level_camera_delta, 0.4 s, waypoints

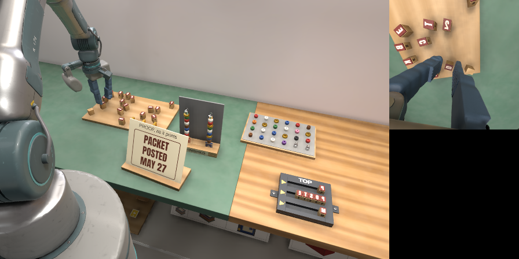R -364 624 906, 0 100 0, -70 0 -72, 26. Base. Camera 686, 1 65 76, 100 -2 0

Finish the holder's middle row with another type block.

R500531500500501501500 B500500500
